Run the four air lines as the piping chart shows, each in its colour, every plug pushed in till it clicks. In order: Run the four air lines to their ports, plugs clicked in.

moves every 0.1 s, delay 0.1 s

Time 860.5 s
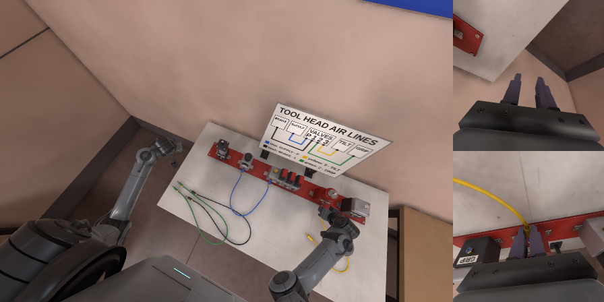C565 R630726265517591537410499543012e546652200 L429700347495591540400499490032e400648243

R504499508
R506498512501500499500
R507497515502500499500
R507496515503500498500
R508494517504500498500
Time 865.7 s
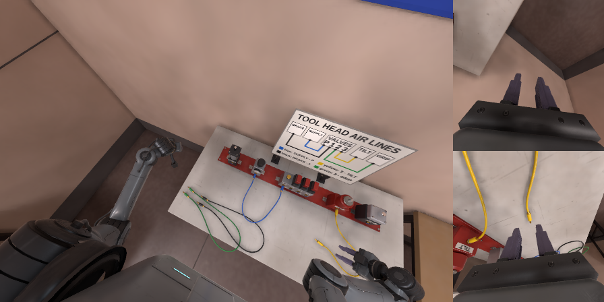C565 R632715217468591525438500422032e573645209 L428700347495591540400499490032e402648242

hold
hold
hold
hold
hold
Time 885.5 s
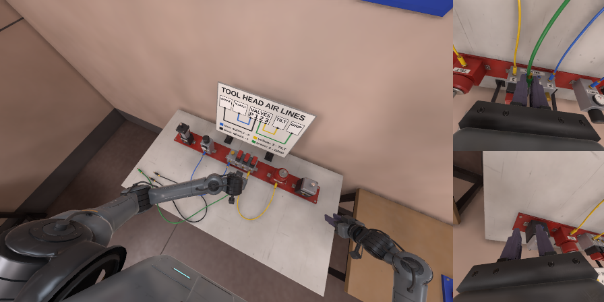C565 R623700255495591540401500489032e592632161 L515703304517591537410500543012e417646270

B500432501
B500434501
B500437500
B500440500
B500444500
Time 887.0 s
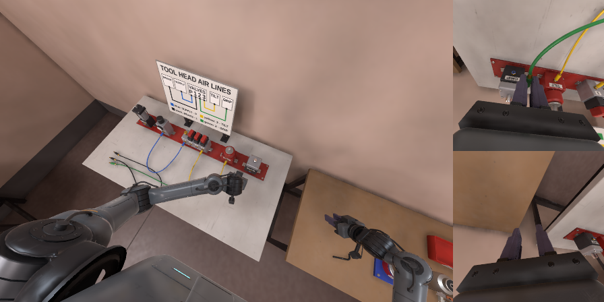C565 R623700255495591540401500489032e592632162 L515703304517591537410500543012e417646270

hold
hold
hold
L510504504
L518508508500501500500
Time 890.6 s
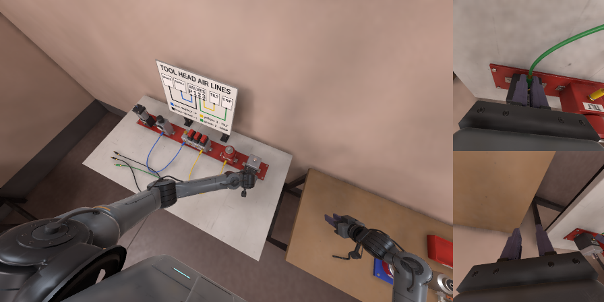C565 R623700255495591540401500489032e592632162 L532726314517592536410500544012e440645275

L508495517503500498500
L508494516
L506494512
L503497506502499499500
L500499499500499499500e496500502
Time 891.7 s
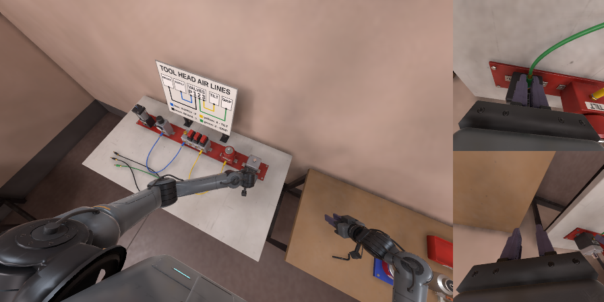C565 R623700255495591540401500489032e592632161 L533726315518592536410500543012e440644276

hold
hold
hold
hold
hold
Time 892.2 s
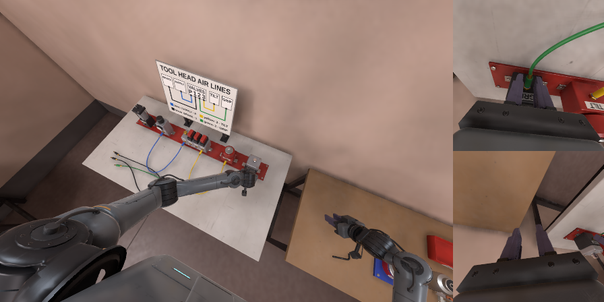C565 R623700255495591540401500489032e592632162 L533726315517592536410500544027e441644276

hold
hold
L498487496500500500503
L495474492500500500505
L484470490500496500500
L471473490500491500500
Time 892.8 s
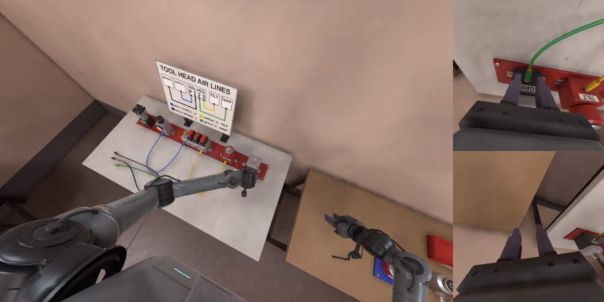C565 R623700255495591540401500489032e592632162 L531718313517592536410500543032e437645276

L455483493500485500500
L444495497500480500500
L438501498500478500500
L437502498500478501500
L437502498500477501500
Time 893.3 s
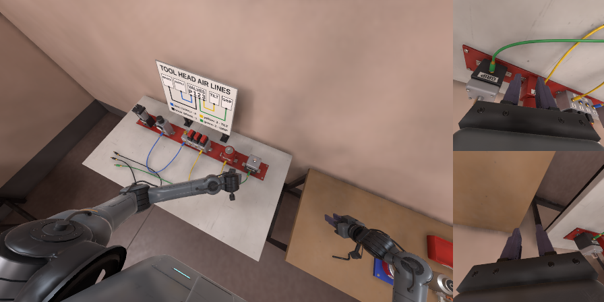C565 R623700255495591540401500489032e592632162 L503712310505592540401501511032e416646271

L439502499500477500500
L438502498500477500500
L438501497500478501500
L439501497501478501500
L439502498501477501500
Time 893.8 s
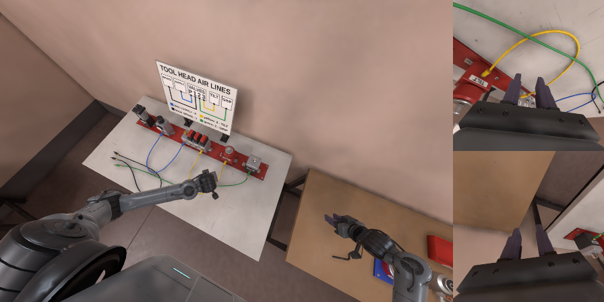C565 R623700255495591540401500489032e592632162 L469713309487592538405500468032e394641263

L439502498500477500500
L439501497500478500500
L439501496500478501500
L439501497500478501500
L441502497500478500500
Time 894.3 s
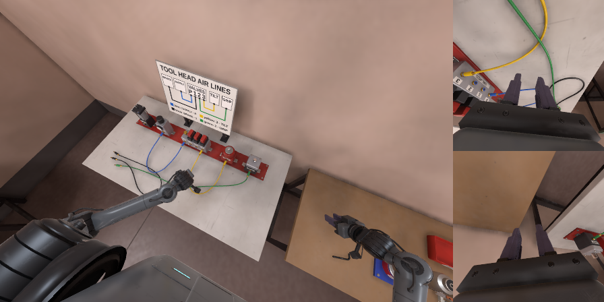C565 R623700255495591540401500489032e592632161 L435714308472592529428500431032e379637246

L441502496501478500500
L440501496501477501500
L441501497500478501500e512502467
L445502497500480501500e517505473
L450501497500482501500e520507481
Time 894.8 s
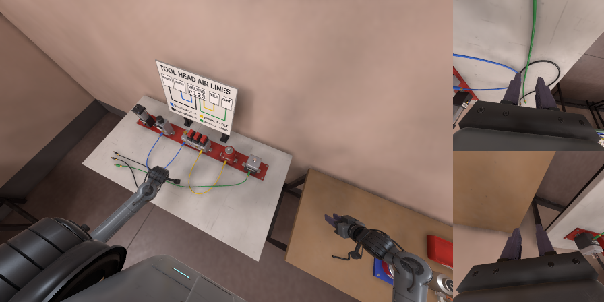C565 R623700255495591540401500489032e592632162 L401714306462591515463500407032e382637222

L464501496500486500500e516507489
L477501498500490500500
L488501500
L495500501500498501500
L499500500
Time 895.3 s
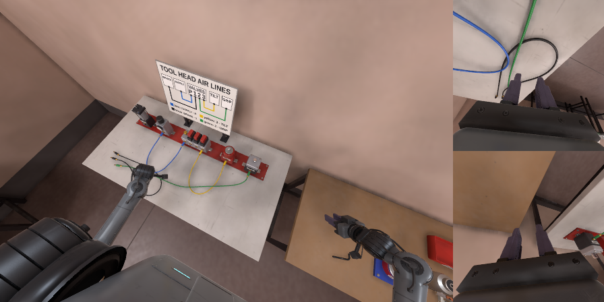C565 R623700255495591540401500489032e592632161 L386715305460591507482500402032e390640216

L500500500500500500500
hold
hold
B500501500
B500507500
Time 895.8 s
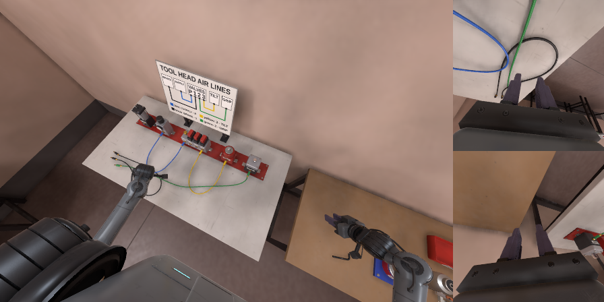C565 R623700255495591540401500489032e592632161 L386715305460591507483500402032e390640216

B500518500
B500531500
B500543500
B500552500
B500558500
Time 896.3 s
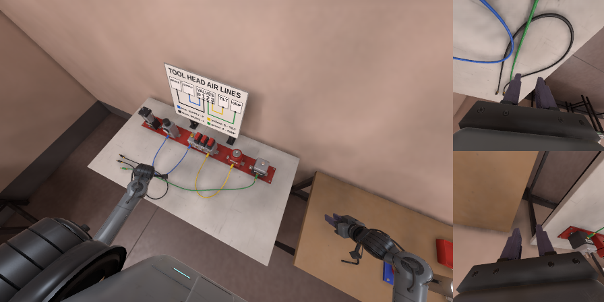C565 R623700255495591540401500489032e592632162 L386715305460591507483500402032e390640216

B501561500
B501561500
B500559500
B500554501
B500547501
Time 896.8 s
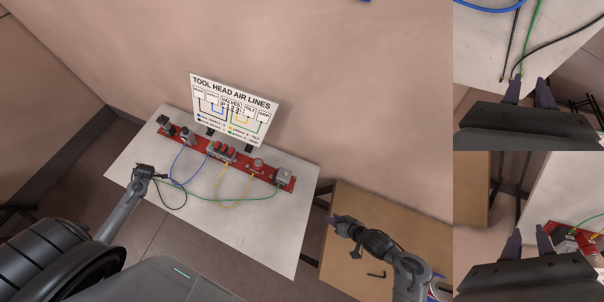C565 R623700255495591540401500489032e595632160 L386715305460591507483500402032e393640215

B500537500
B500525500
B500512500
hold
hold
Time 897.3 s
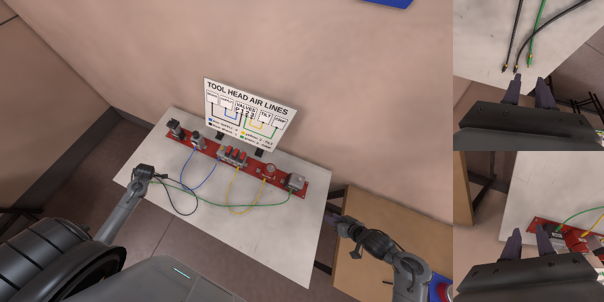C565 R623700255495591540401500489032e592632161 L386714305460591507483500402032e390640216

hold
hold
hold
hold
hold
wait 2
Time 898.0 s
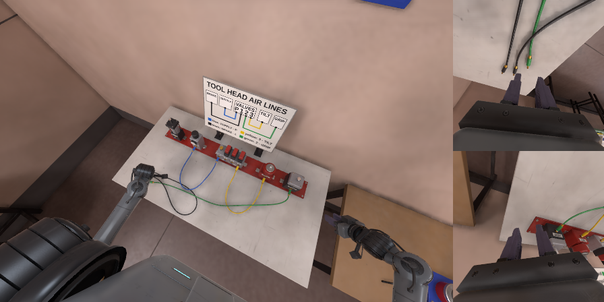C565 R623700255495591540401500489032e592632161 L386715305460591507483500402032e390640216

L497511501
L493523502500499500500
L491529502
L491530502
L492529502
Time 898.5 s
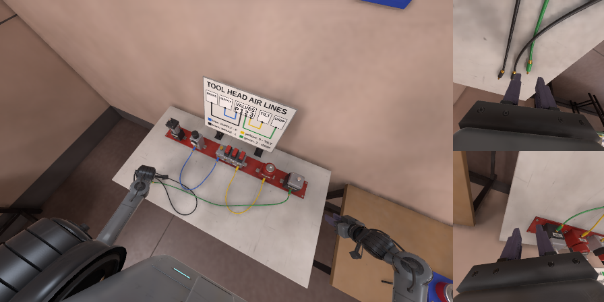C565 R623700255495591540401500489032e592632161 L383725305460591506484500401032e392642218

L493527501500499500500
L496522501
L499516500
L500508500
hold
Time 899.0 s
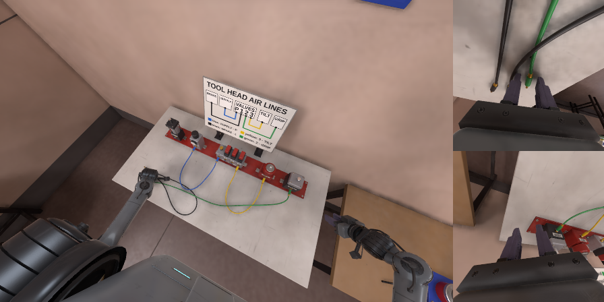C565 R623700255495591540401500489032e592632161 L380737306460591506485499401032e396645223

L500500500
L500500500501500500468
hold
hold
hold
hold
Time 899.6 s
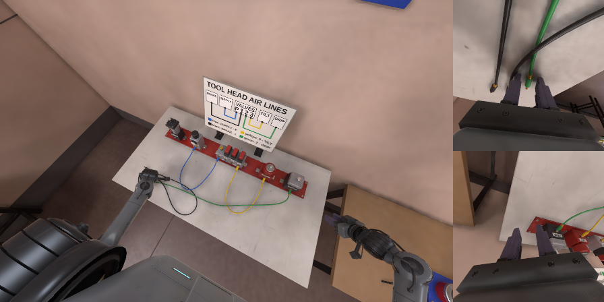C565 R623700255495591540401500489032e592632162 L380737306460591507485501401025e396645223

hold
hold
hold
L504487501500503500500
L509473502500506500500
L514464502499508500500
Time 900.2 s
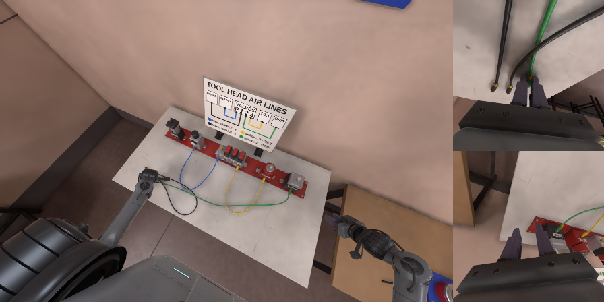C565 R623700255495591540401500489032e592632162 L381735306460591508483500402011e395644222

L520461504499510500500
L531465507500515500500
L542472508500520500500
L551482508500524500500e473488516
L558491510500527500500e476490527
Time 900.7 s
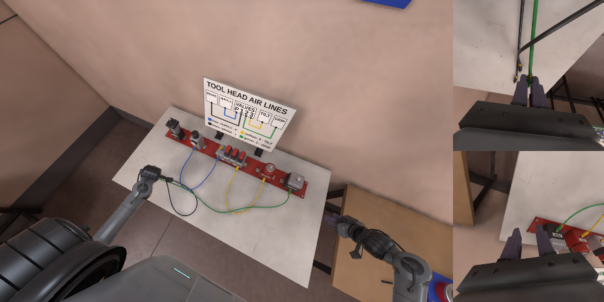C565 R623700255495591540401500489032e592632162 L396716309463591517458500409011e386639219

L560495510500528500500e484494533
L563496511500528499500e491498535
L562496510499528499500e498501536
L562495510499528499500e505504534
L563495509500528499500e511508531
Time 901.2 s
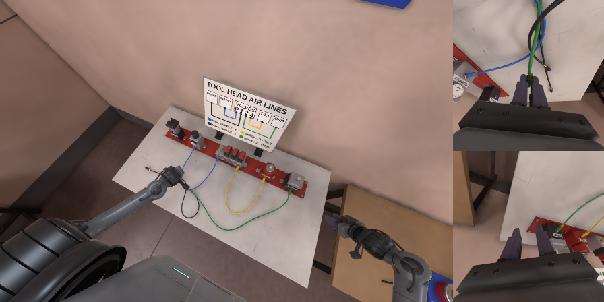C565 R623700255495591540401500489032e592632162 L429712314476591533418499443011e377635239

L563496508500529499500e517510527
L562496508500529499500
L563495509500528499500
L563495508500528500500
L562495507500528500500
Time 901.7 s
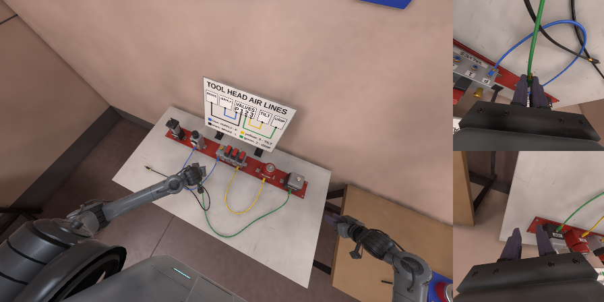C565 R623700255495591540401500489032e592632162 L463710318497591541400500494011e387640254

L557495506499526500500
L551496505499523499500
L539497504500517499500
L525498503500511500500
L513499501500506500500
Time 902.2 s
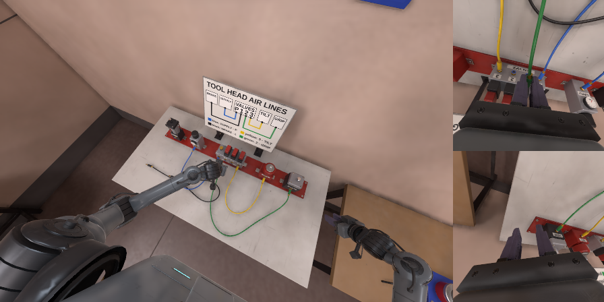C565 R623700255495591540401500489032e592632162 L493707321515591538408500538011e404647260

L505499500500503500500
L501500500
hold
hold
hold
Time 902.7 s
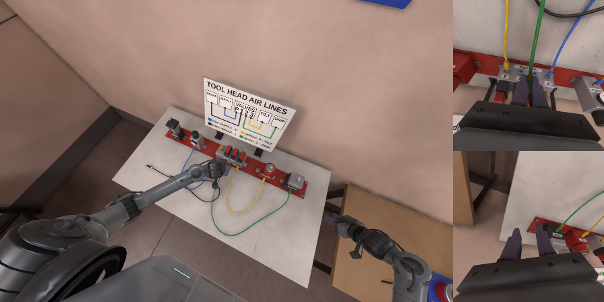C565 R623700255495591540401500489032e592632161 L496707322518591537410500544011e407647261

hold
hold
hold
L503510499
L507522498
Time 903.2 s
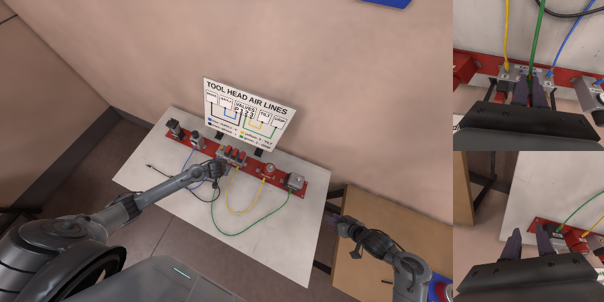C565 R623700255495591540401500489032e592632162 L496707322518591537410500544011e407647261

L509527498
L509527498
L508524500499500500500
L506520502e510500507
L505514503
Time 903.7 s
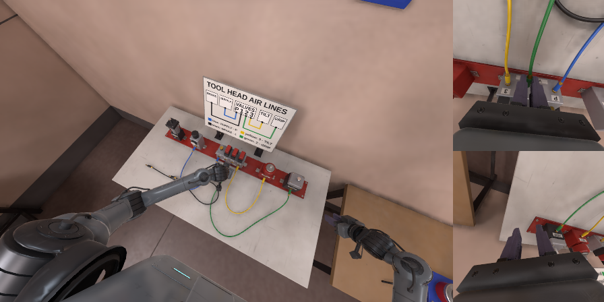C565 R623700255495591540401500489032e592632162 L501721321517592536410500544011e411647265

L502509504
L502505504
L503503504
L503501504
L502500504
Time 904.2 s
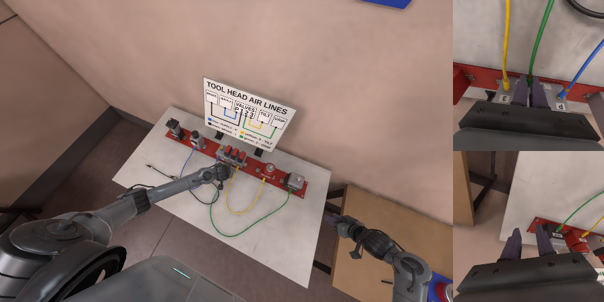C565 R623700255495591540401500489032e592632162 L502726323517592536410500544011e415647268

L501500505
L502500505
L503499506
L504499508
L505499510501500499500
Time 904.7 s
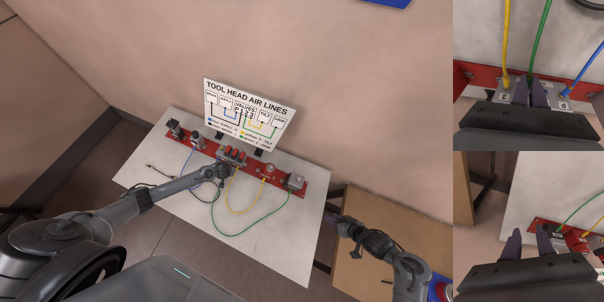C565 R623700255495591540401500489032e592632162 L504726326517592536410500544011e417647269

L506497513502500499500
L507495515503500499500
L508494517504499498500
L507494516
L506494512
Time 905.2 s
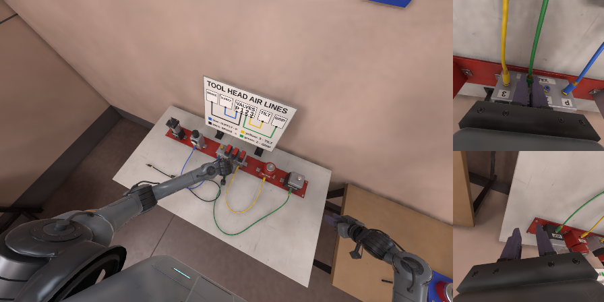C565 R623701254495591540401500489032e592632162 L506726329517591537410499544011e420647271

L502497505501500498500
L499499498499500499500
L498499497
hold
L499500497
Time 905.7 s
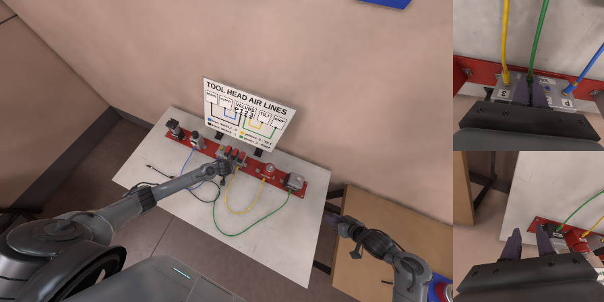C565 R623700255495591540401500489032e592632161 L505726329518592536410500544011e419647269

hold
hold
L499500498
L500500499500500501516
L500500500
hold
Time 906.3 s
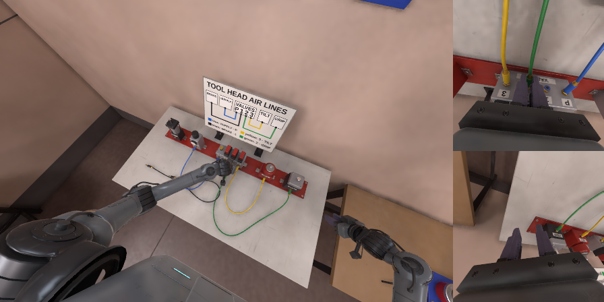C565 R623700255495591540401500489032e592632162 L505726329518591537410500544011e419647270

hold
hold
hold
hold
hold
L498487496
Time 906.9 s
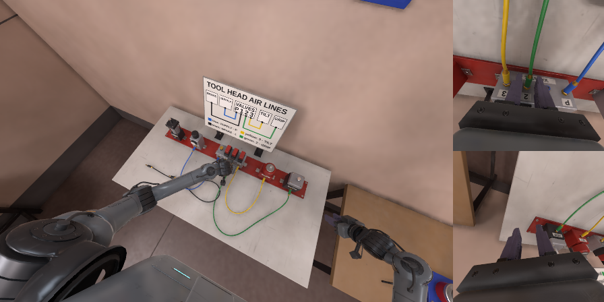C565 R623700255495591540401500489032e592632162 L505726329517591536410500544027e419647270

L494474492500499500505
L482470491500495500500
L470473492499490500500
L454483497500484500500
L443495502500479500500
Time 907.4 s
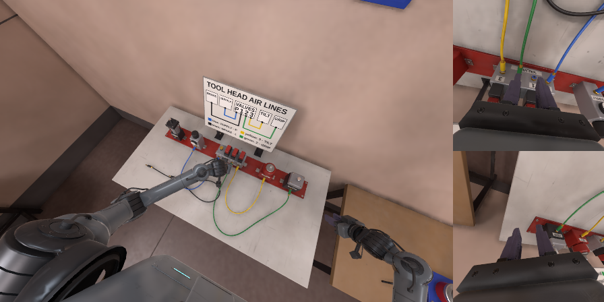C565 R623700255495591540401500489032e592632162 L495712325514592538406500534032e411647264

L438501504500476500500e466493484
L437501504500475500500e468491485
L437501504500476500500e473492481
L438502503500476501500e478493478
L438502503500476501500
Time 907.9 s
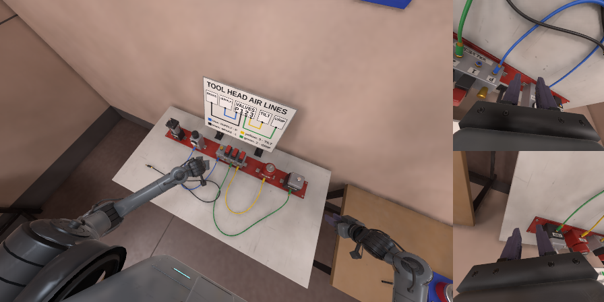C565 R623700255495591540401500489032e592632161 L461713327496592540401501489032e393644254

L438501503501476500500
L438501503501476500500
L438501503500476501500
L438502503500476501500
L438502502500476501500
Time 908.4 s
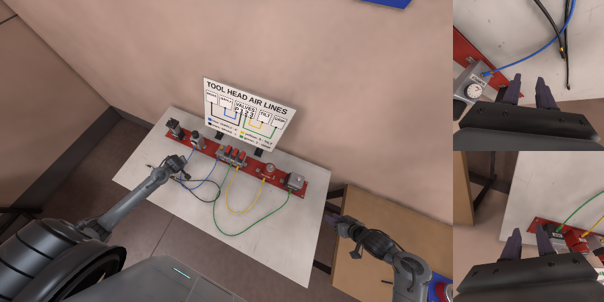C565 R623700255495591540401500489032e592632162 L426713329478592534416500445032e387642239

L439501502500475501500
L440501502500476500500
L443504502500477500500
L447508501500479501500e505503504
L455514502500482501500e501502509
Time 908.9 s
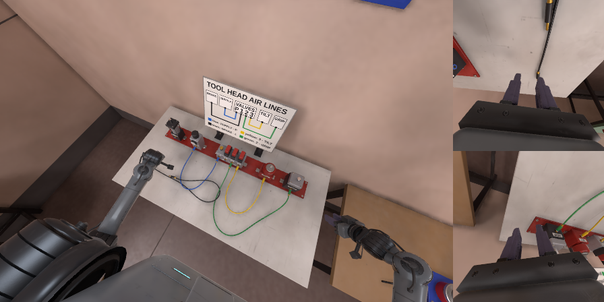C565 R623700255495591540401500489032e592632162 L393715330466592520450500414032e393645232

L464519502500486501500
L475519501500490500500
L484515500501493500500
L492509501
L497504501500499501500
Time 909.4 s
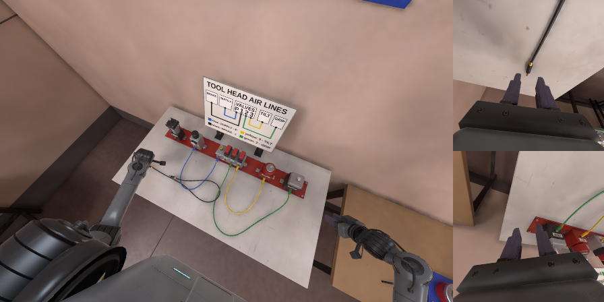C565 R623700255495591540401500489032e592632161 L377724330462591513469500405032e395646237

L499501500
hold
hold
hold
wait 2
L497509501500502500500
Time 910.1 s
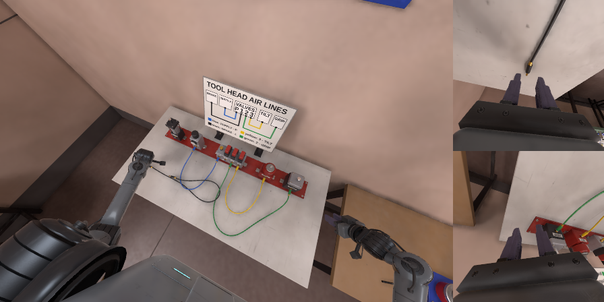C565 R623700255495591540401500489032e592632161 L377724331461591513470500405032e394646238

L493519503500504500500
L492522503500504500500
L494520502500503499500
L497517501
L499513500
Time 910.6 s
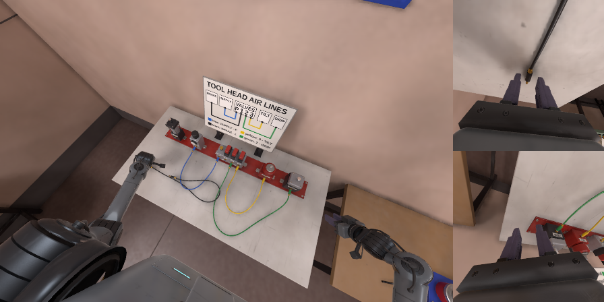C565 R623700255495591540401500489032e592632161 L374734332462591514464500407032e395646241

L500507500
hold
hold
L500500500500500501468
hold
L500500500500500500500
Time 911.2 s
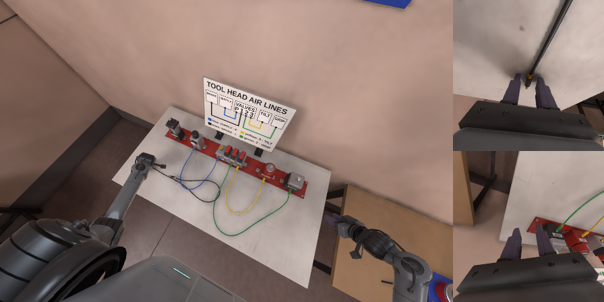C565 R623700255495591540401500489032e592632162 L374737332462591515464500407032e396646243

hold
hold
hold
hold
hold
L501488495500504500500
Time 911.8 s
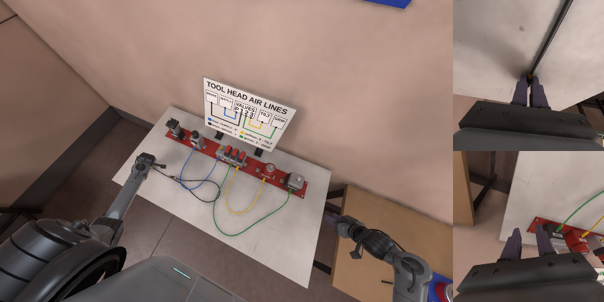C565 R623700255495591540401500489032e592632162 L374737332462591515464500407012e396646243

L504474488500508500500
L508467480500512500500
L514466476500515500500e488489458
L524472470500520500500e485484455
L534480464500524500500e482479455
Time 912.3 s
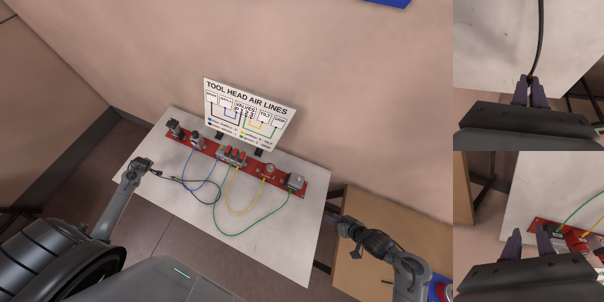C565 R623700255495591540401500489032e592632162 L379722322466591523445500416012e391643227

L541487460500525500500e477473460
L545491460500526500500e472468470
L549492464499527499500e469468483
L552492469499528499500e471473497
L557492479500527500500e478484510
